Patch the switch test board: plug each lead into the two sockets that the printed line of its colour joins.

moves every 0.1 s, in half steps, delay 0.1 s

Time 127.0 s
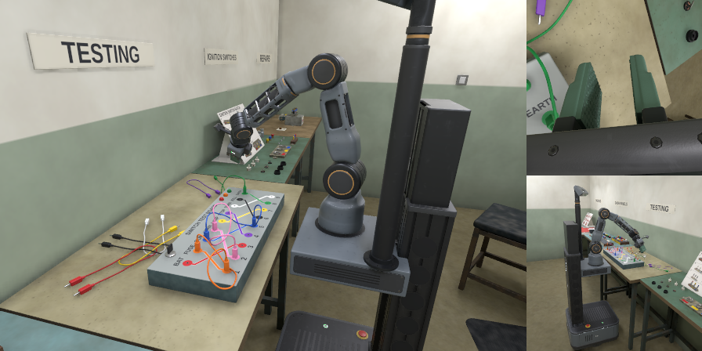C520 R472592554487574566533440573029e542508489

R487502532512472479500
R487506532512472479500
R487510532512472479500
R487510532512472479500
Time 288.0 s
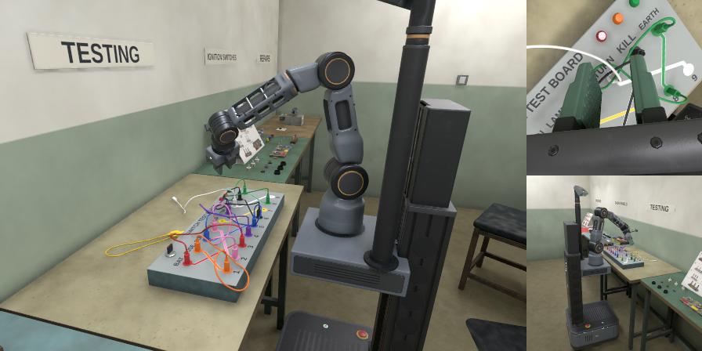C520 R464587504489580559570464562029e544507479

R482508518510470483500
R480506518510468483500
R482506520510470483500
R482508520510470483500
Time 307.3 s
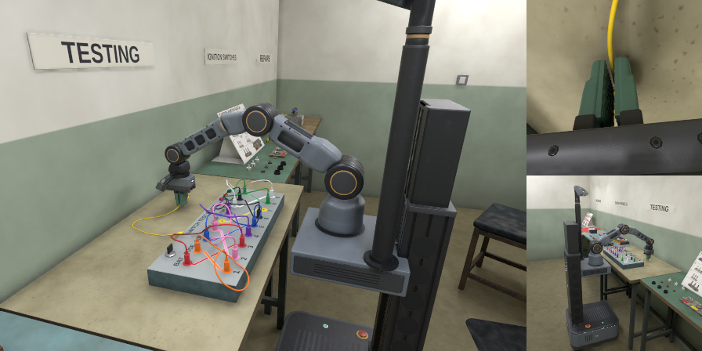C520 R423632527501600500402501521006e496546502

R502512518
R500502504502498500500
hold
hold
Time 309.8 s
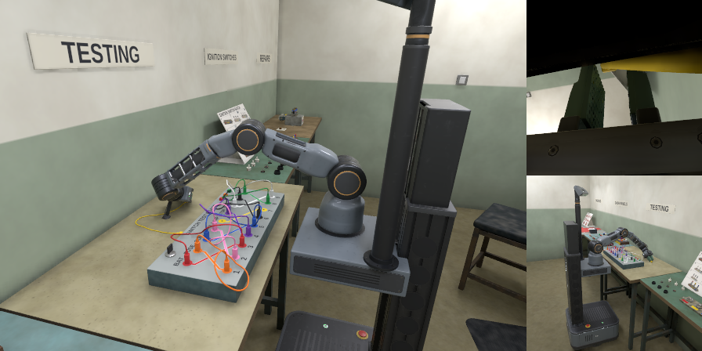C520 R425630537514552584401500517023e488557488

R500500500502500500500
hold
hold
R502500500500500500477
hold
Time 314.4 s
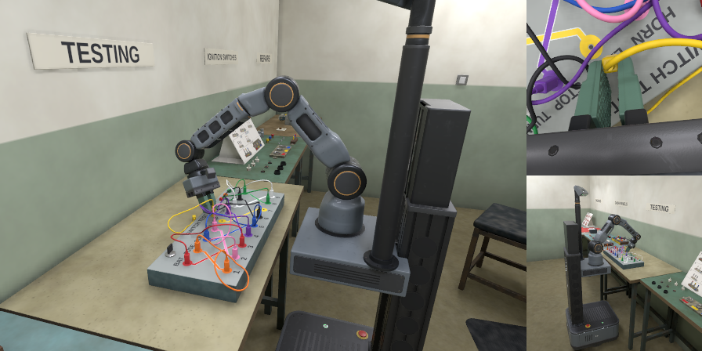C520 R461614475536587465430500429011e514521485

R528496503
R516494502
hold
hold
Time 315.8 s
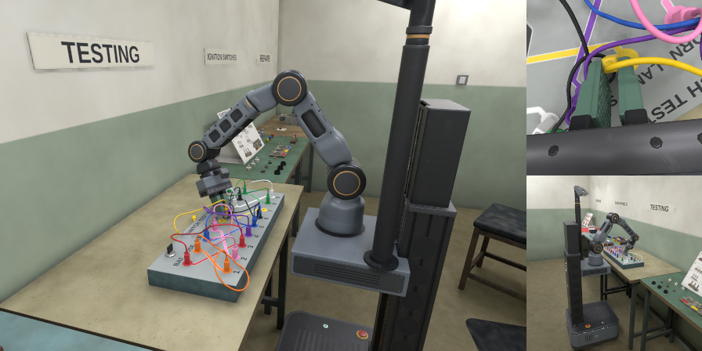C520 R469614479535587465430500429011e518518487

R500498502
R489494493
R483494488
R480494486
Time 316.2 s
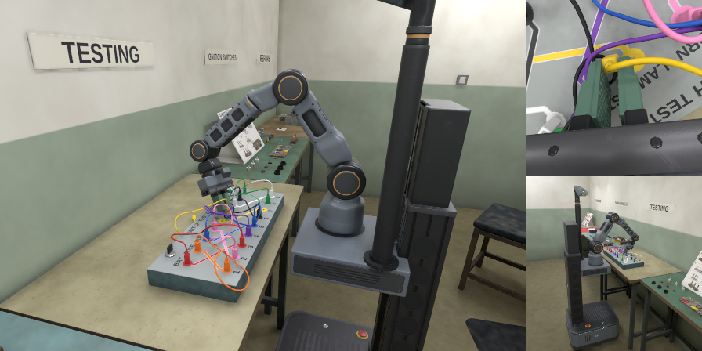C520 R468613478536587465430500429011e517519486

R483496488
hold
R498498498
hold
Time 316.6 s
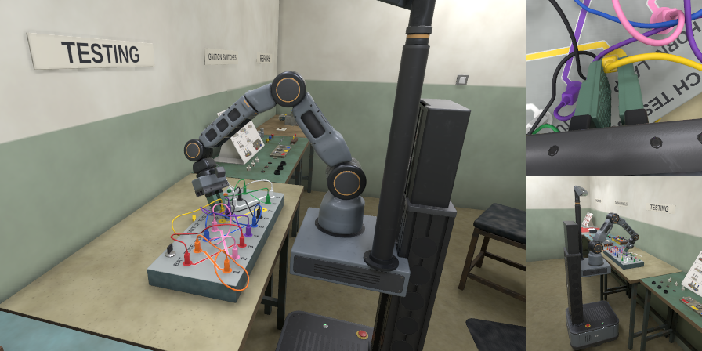C520 R465613477536587465430500429011e516519486

R500500500
hold
R498502500498500500500
R498504500
R498508500
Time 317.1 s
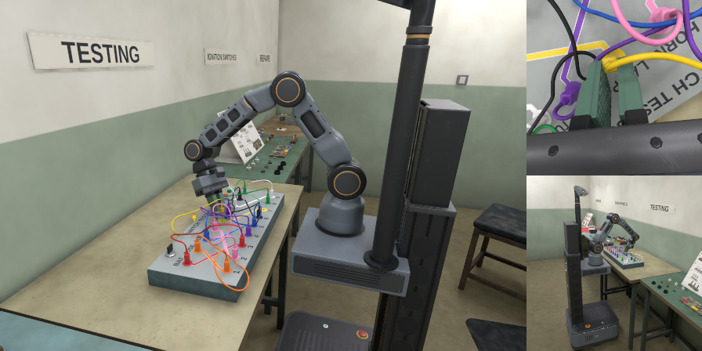C520 R465613476536586464430500429011e516520486

R500510500
R500512500
R500512500
R500510500
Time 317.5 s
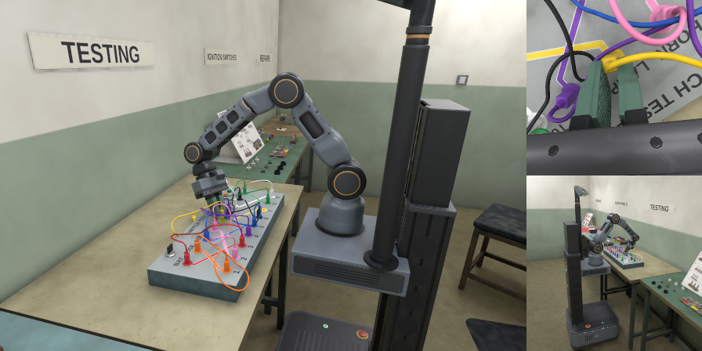C520 R465616477536586464430500429011e514521486

R500512500
R500516500
R500516500
R500516500
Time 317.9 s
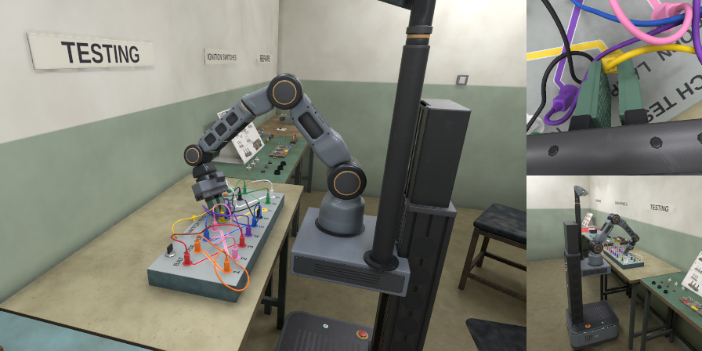C520 R465617477536586464430499429011e513521486

R500520500
R500524500
R500522498
R500526498
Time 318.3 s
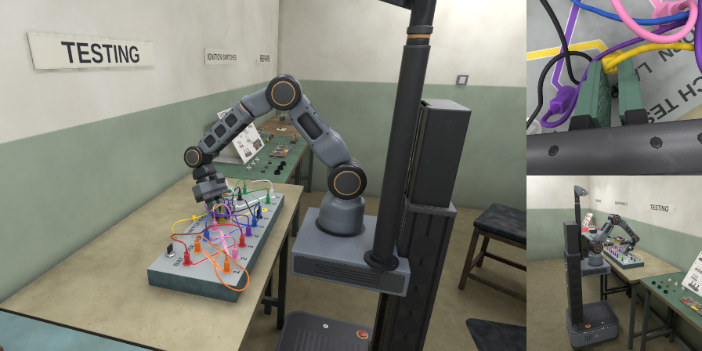C520 R465618477536586463430499429011e512522486

R498502500502500500500
hold
R498500498
hold
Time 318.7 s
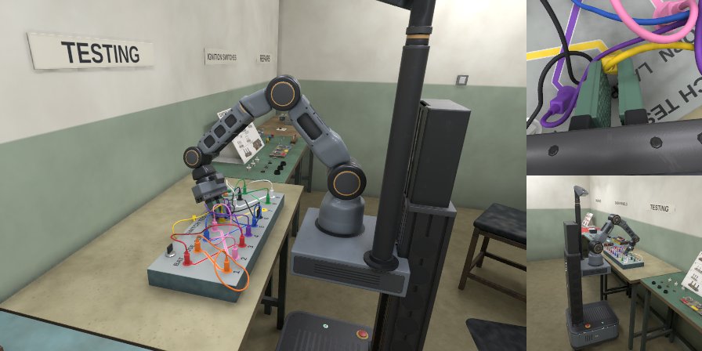C520 R465618477537586464430500429011e513522486

hold
hold
R500500500500500500500
hold
hold
hold
R500500500500500500518
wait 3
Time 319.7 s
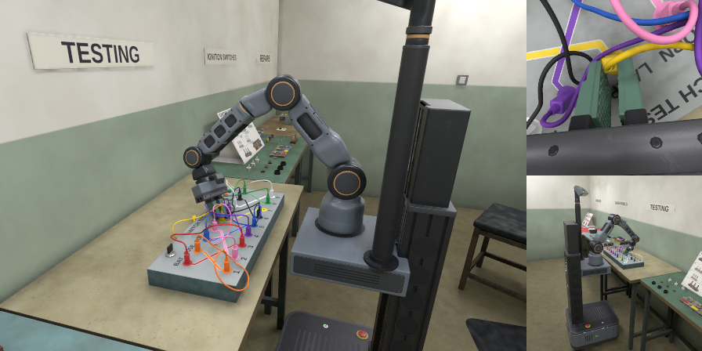C520 R465618477537586464430500428018e513522486

hold
hold
R498494500500500502495
R494468505
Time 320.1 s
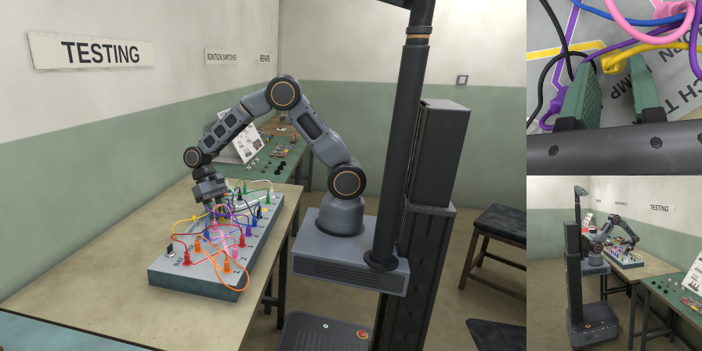C520 R465618477537586464430500428029e513522486

R493438509
R489416511
R487404511502502500500
R487400513
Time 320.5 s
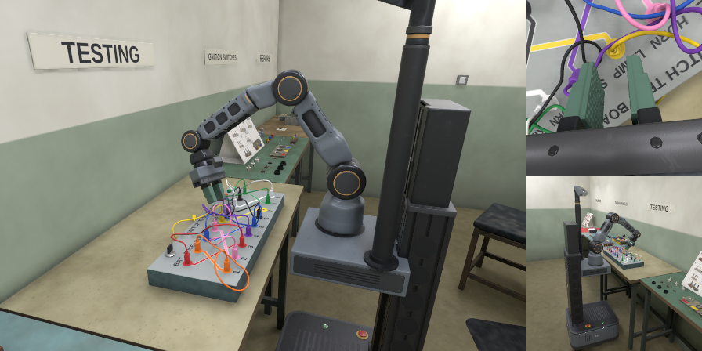C520 R462601479536586465430500429024e519517486

R486404516502502502500
R482432518508510503500
R478462519517520506500
R476488519521524508500
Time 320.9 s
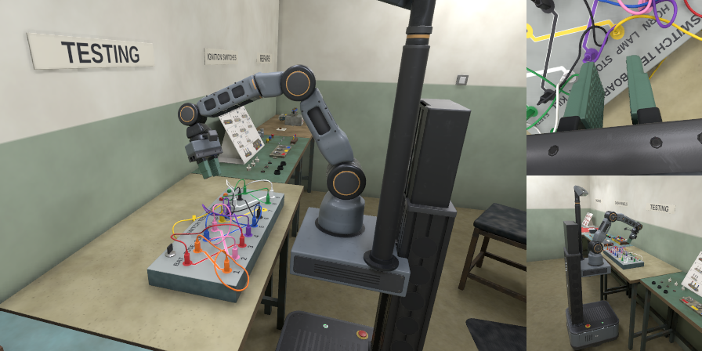C520 R458585483530590468424502435024e524515486

R476508517523524510500
R477518515523524510500
R479518514523526510500
R478518517523526510500
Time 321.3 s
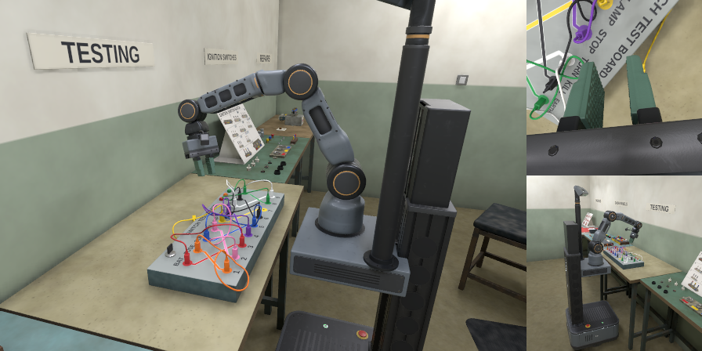C520 R453588486519596480413507451024e524514485

R477520515521524510500
R479522514521524510500
R481522514523526510500
R479522514523526512500
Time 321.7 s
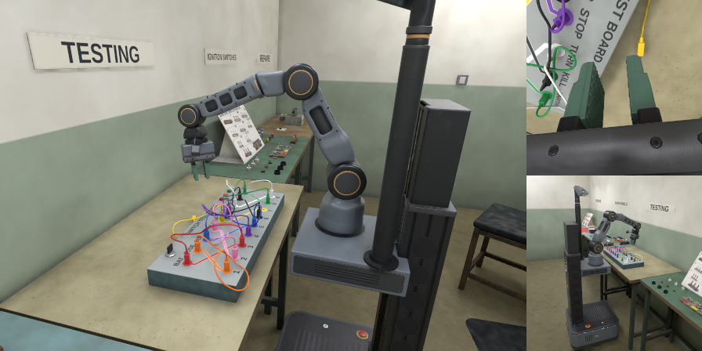C520 R449592489511599492406507467024e524514484

R479524512523524512500
R479534512523524510500
R479548512523524508500
R481570512521524508500
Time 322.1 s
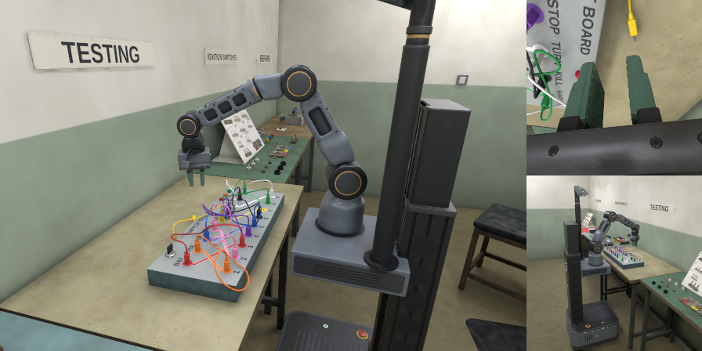C520 R444601492503599511401504489024e521516482

R483584510519522508500
R489576507513516507500
R492554503509508505500
R498526502
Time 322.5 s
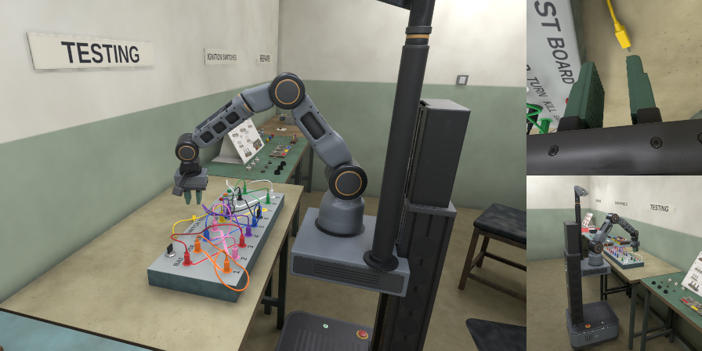C520 R442616494500598521400500502024e513521481

hold
hold
hold
R497470508498494500505
R494448517498486498500
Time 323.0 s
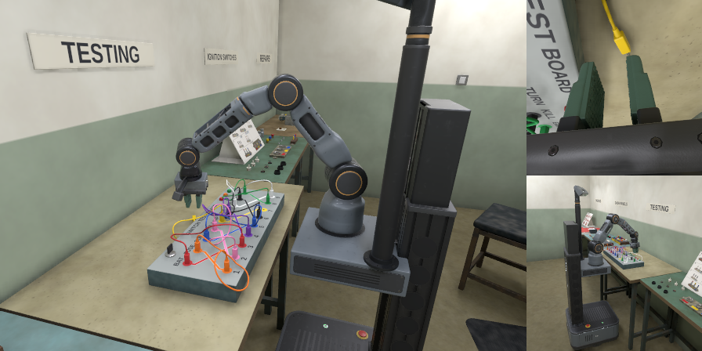C520 R442617494500598521400500501024e514521482

R493464529498478498500
R490504533500472498500
R489548529500476500500
R492580521500482500500
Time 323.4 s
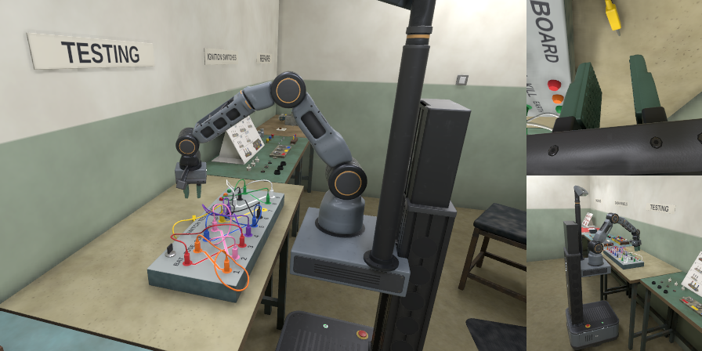C520 R439612500497598520401500484029e513521484

R495578511500490500500
R498554504
R500528500
hold
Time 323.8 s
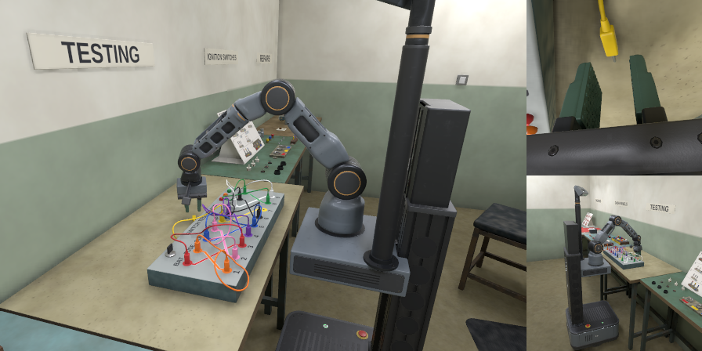C520 R439626502496598519403500478029e508525486

hold
hold
hold
R502512500
R502524498
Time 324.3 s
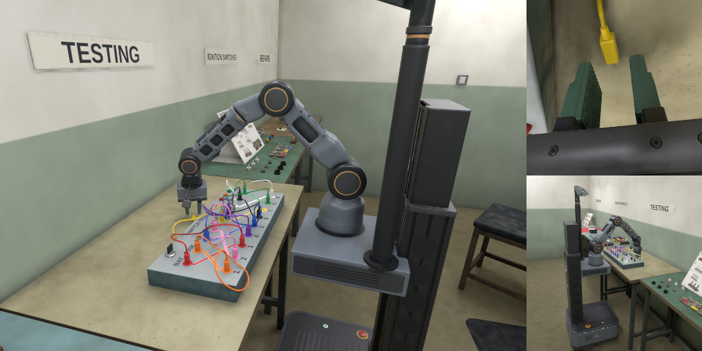C520 R439627502496598519402500478029e508526486

R500528498
R500526500
R500516500
hold
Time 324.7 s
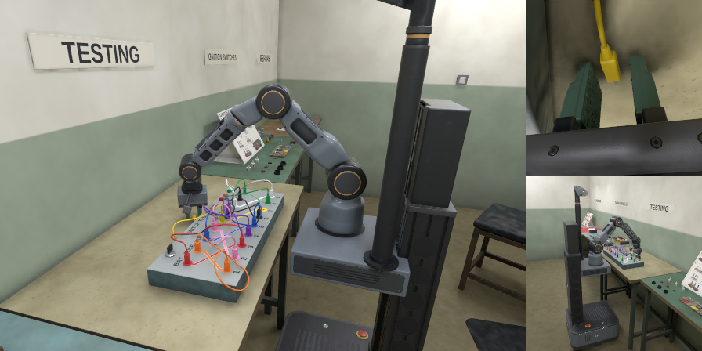C520 R439633502496598519402500478029e505528486

R500502500500500500471
hold
hold
hold
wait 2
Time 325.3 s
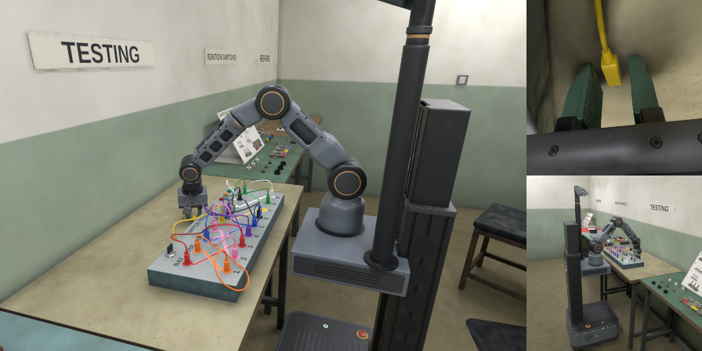C520 R439633502496598519403501478018e505528486

R498502500
hold
R496500502
R484490516500492500500
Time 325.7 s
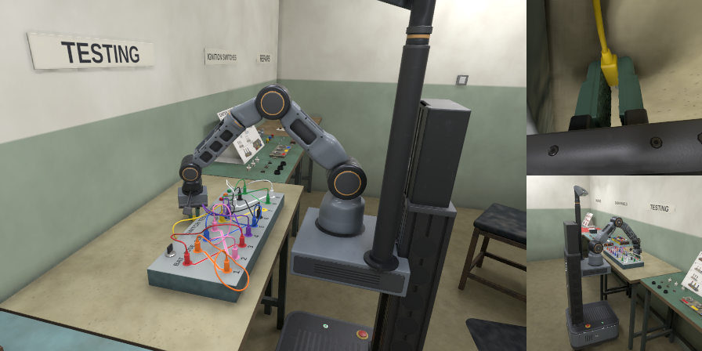C520 R439633502496598519403500478011e505529486

R469480534500482500500
R457480549500474500500
R450488554500472500500
R446500556500470500500
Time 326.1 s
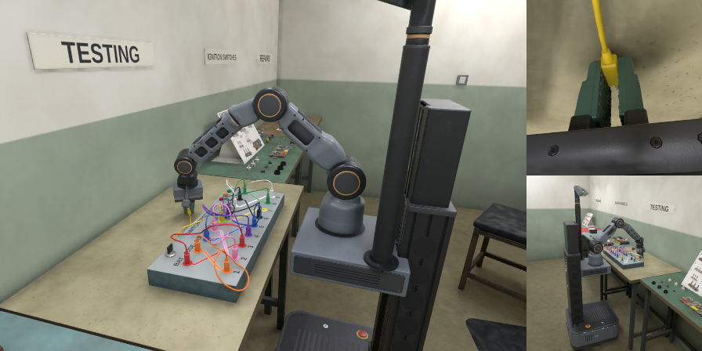C520 R430630511493598518408500461011e503532490

R450508554500470502500
R459514547500474502500
R469516532500482500510
R484510516502492500509
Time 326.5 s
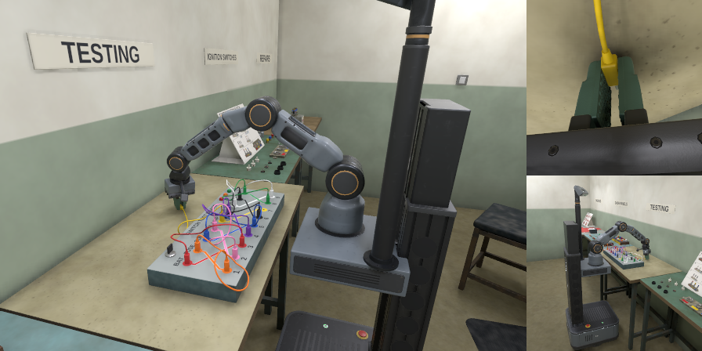C520 R421633521489598516417500444011e497540496

hold
R500498500500500502500
hold
R500500500
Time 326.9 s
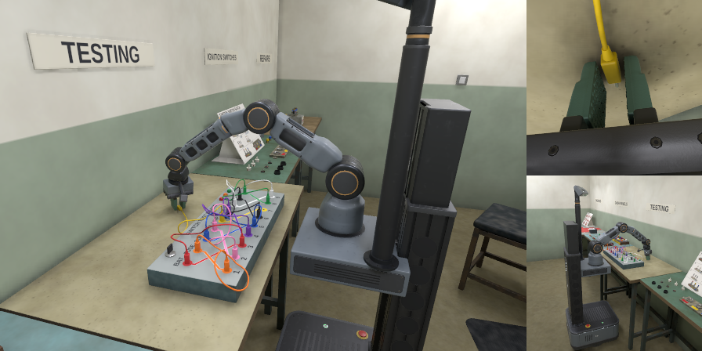C520 R420633522489598516417500444020e497541496

R500500500502500500500
R500496500509500505500
R500494498517500512500
R502492498526500517500
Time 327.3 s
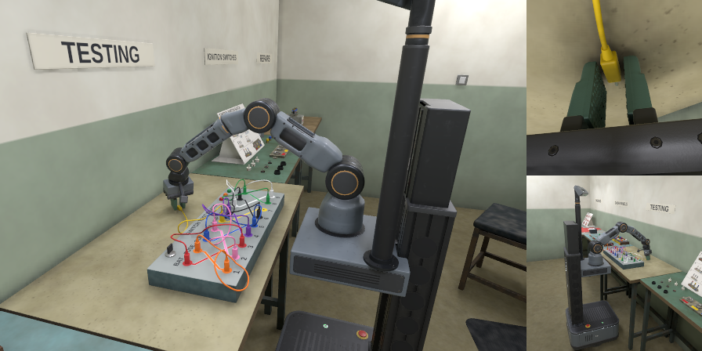C520 R420632522485596523417500444020e498539494

R502494498530500519500
R502494498530500521500
R502494498528500521500
R502494498528500519500
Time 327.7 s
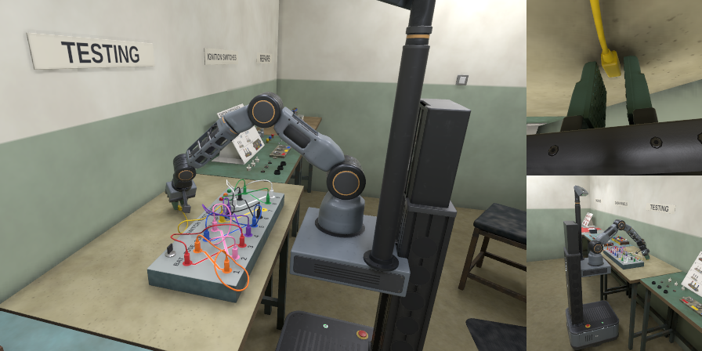C520 R420631521472587541418500443020e500535491

R502494498528500519500
R502494496528500519500
R500496496528502519500
R500498496530502521500
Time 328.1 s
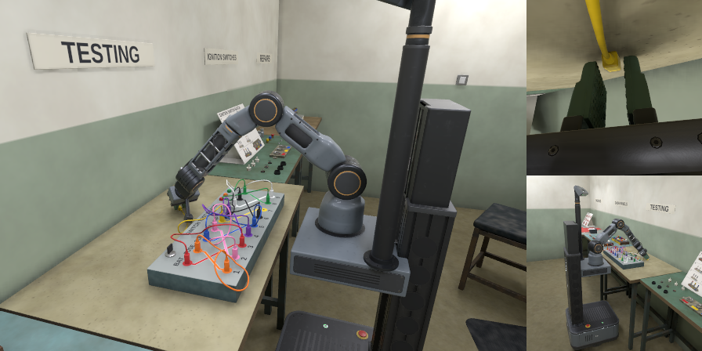C520 R421630520460570560417501444020e500534485

R502500498530500521500
R502500496524498519500
R500502498518500514500
hold
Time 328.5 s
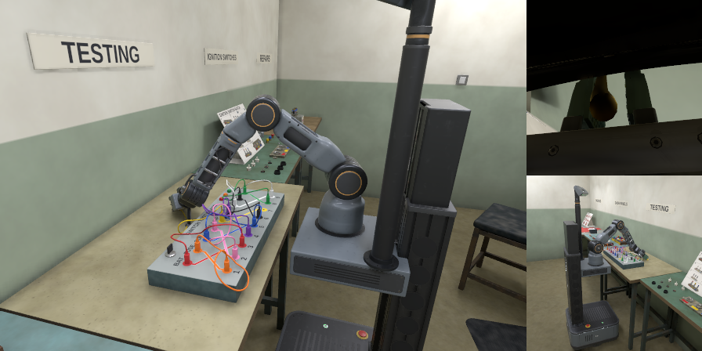C520 R421630520452552571417500444020e498537483

hold
R500498500
R500500500
hold
R502500500
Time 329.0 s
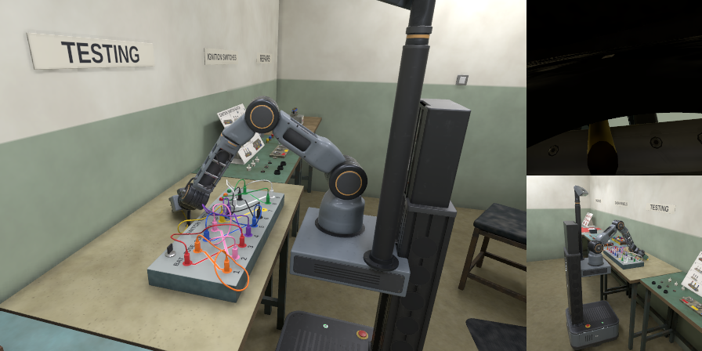C520 R421630520452551571417500444020e498537482

R502500498500500500480
hold
hold
hold
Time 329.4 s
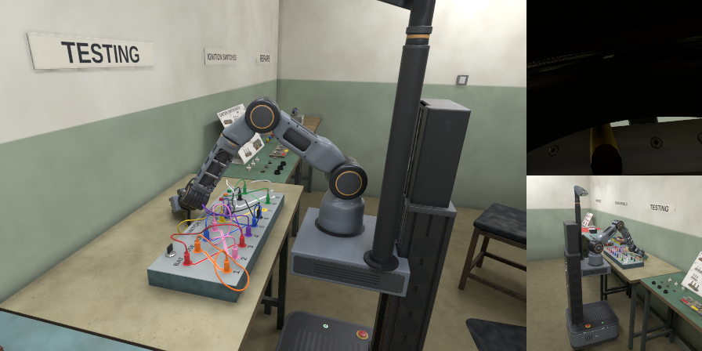C520 R421630519451551571417500444019e498537482

hold
hold
R502494500
R506468499498500500500
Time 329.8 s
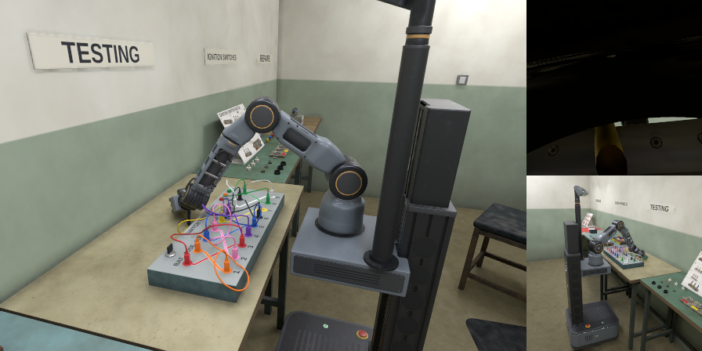C520 R422630519452551571417500444011e498537482

R510438499494502499500
R524416497488506497500
R538408494479510496500
R549416491471512495500
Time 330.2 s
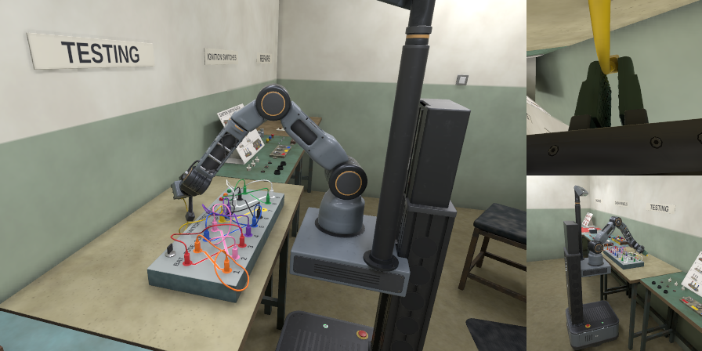C520 R425616519454556569416497446011e505528482

R555432488467514494500
R557454486465514494500
R557472486465514494500
R557480488465514494500
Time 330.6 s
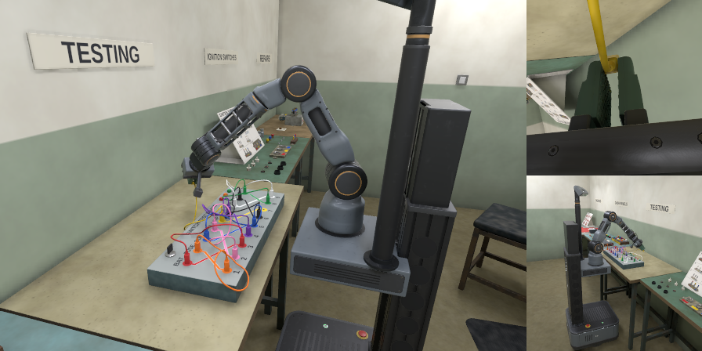C520 R439602516464575555410488458011e525514483

R559482488465514494500
R561482487465516492500
R561484485465514492500
R561484485465514494500
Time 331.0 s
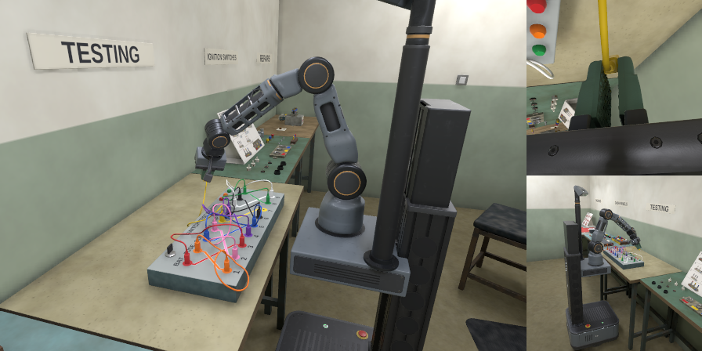C520 R450598513472587540406483471011e534510483

R561484485465514494500
R561486483465516492500
R561488483465514492500
R561492483465514494500
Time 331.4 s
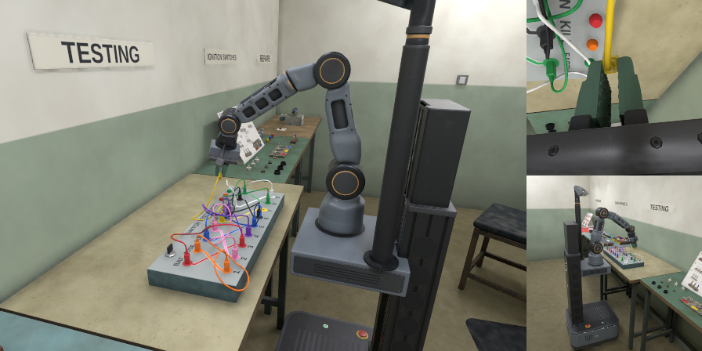C520 R463594510480596519403482486011e545506483

R561496483465514494500
R560502481465514492500
R558504482465514492500
R559508484465514494500
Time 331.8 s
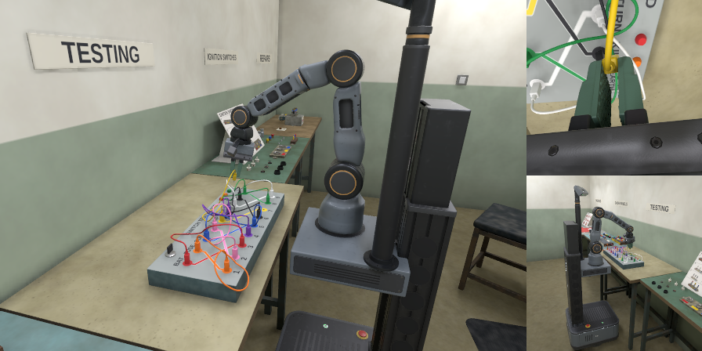C520 R476594506485599495401485501011e554505482

R560512481465514494500
R560522481465514494500
R560532481465514494500
R558548482467514494500
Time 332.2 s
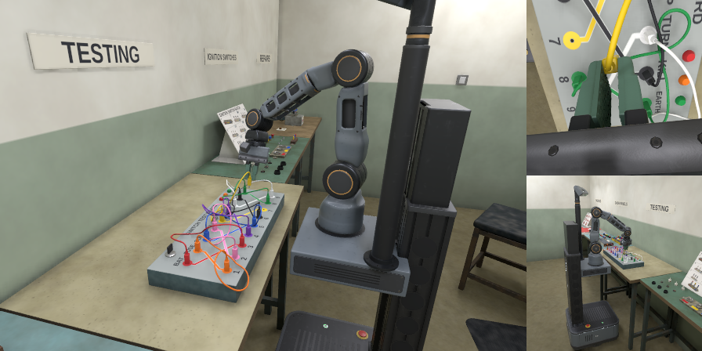C520 R491598501487594468402492517011e559505481

R556562482467514494500
R539560486477508494500
R521550494488504497500
R510530497
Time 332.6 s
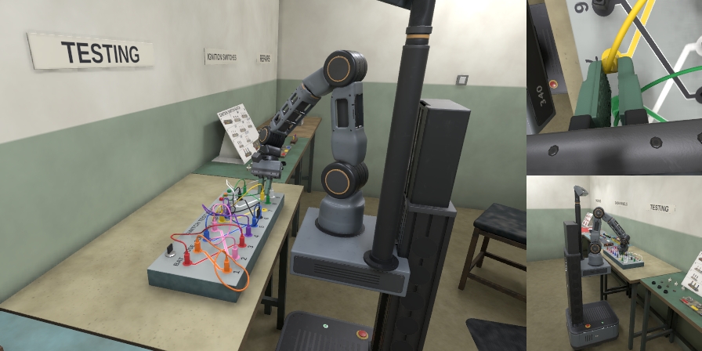C520 R500611498487587452403499525011e553505486

hold
hold
hold
hold
R500502502498500498500
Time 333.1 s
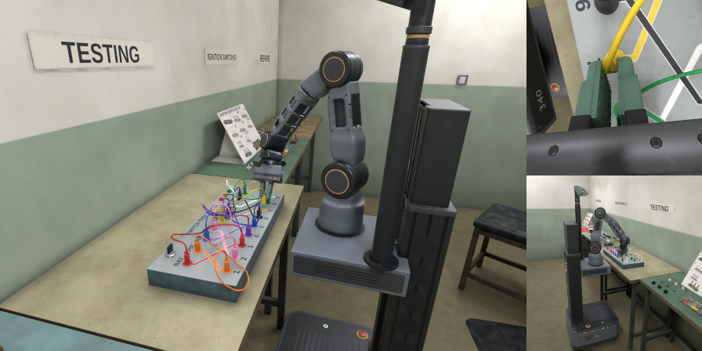C520 R500612498487587452403499525011e552506487

R500506504
R498510504
R500512500
R500512500
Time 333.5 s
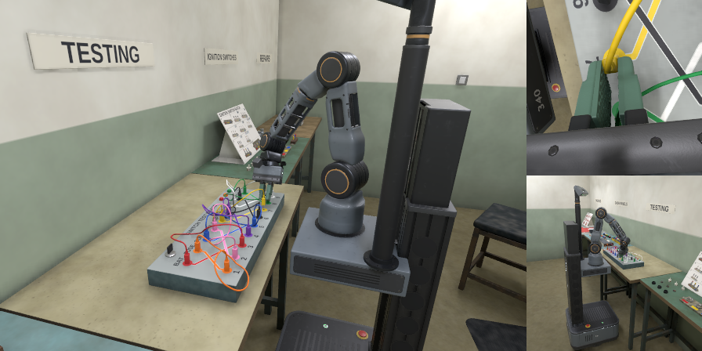C520 R500613499488586451403500525011e551506488

R500510500
R500510500
R500512500
R500514500
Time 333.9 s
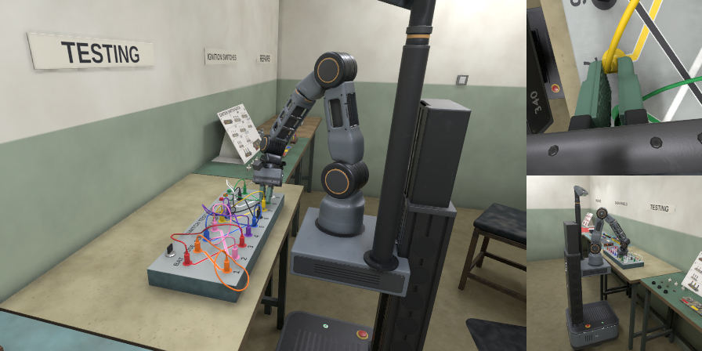C520 R500616499488586451403500525011e548506490

R500514500
R500516500
R500518500
R500518500
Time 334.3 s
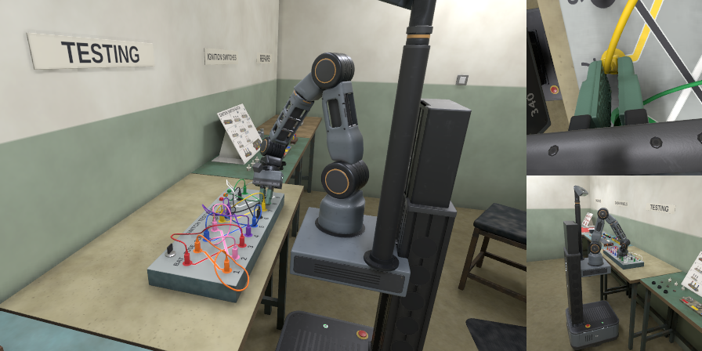C520 R501618499488586450403500525011e547507492

R500520500
R500524500
R498500500502500500500
hold
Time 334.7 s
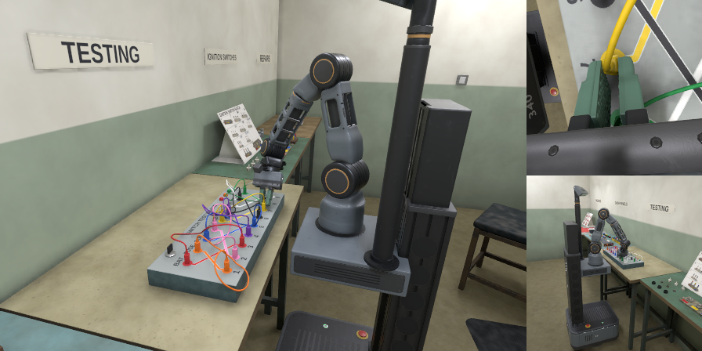C520 R501618499487585449403500525011e546507492

hold
hold
hold
R500498500500502500500
R500498500502502500518
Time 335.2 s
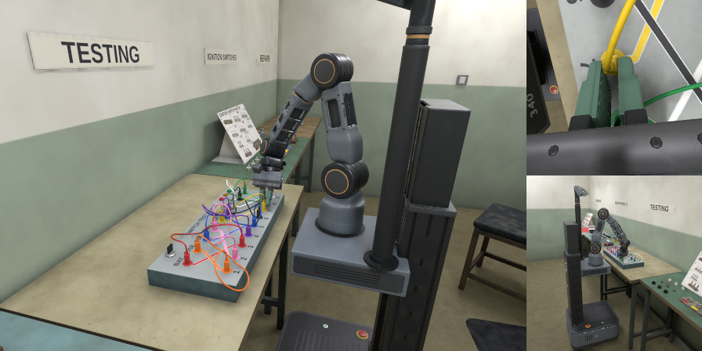C520 R500618499488586450403500525011e547507491

hold
hold
hold
R500502500
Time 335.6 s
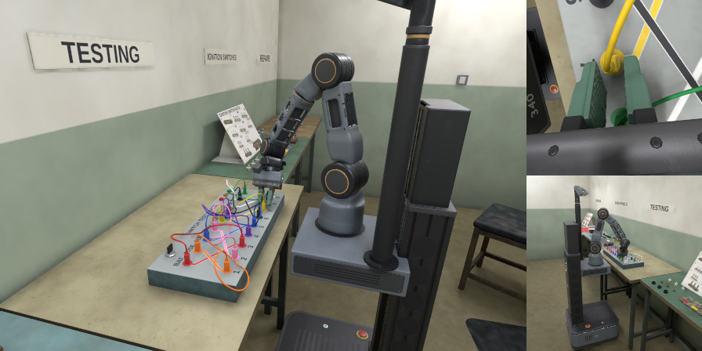C520 R500618499487587451403500525024e547507491

hold
R500486502
R502454504
R507426507
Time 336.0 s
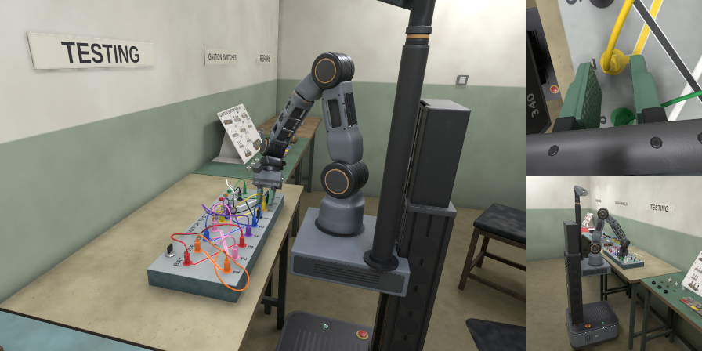C520 R500617499487586451403500525029e548507490

R517412510
R531410509
R547408505
R545428503
